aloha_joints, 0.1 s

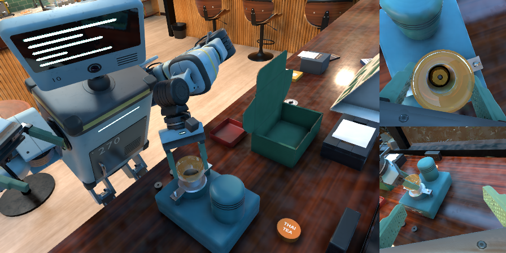R joints 74 83 15 138 -73 76 34, 344 -283 322, 77 49 -42, 51 -86 -7, 110. L joints 145 19 -98 102 -82 70 53, 495 -16 159, 37 -23 -90, -53 -85 0, 74. Torso joints 426. Base. Camera 846 -325 650, -58 55 -60, 74 66 -12
[2.529, 0.326, -1.706, 1.778, -1.426, 1.229, 0.919, 0.67, 1.285, 1.449, 0.253, 2.407, -1.266, 1.322, 0.593, 1.00, 0.426, 0.000, 0.000, 0.000]

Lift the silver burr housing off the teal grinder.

[2.536, 0.325, -1.697, 1.769, -1.415, 1.240, 0.912, 0.58, 1.285, 1.448, 0.255, 2.408, -1.266, 1.323, 0.593, 1.00, 0.426, 0.000, 0.000, 0.000]
